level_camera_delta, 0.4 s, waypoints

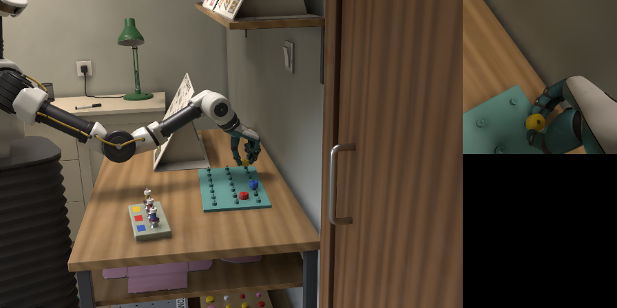R 26 539 1612, 0 100 0, 85 0 52, 21, tips 15 28 124, 24 63 125, 7 64 125, -10 40 60, -21 40 55. Base. Camera 594, -1 30 95, 100 3 0

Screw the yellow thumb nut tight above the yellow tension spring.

R431461493500471500485t501510497i499495499m500494498r500500497l500500498 B500500500
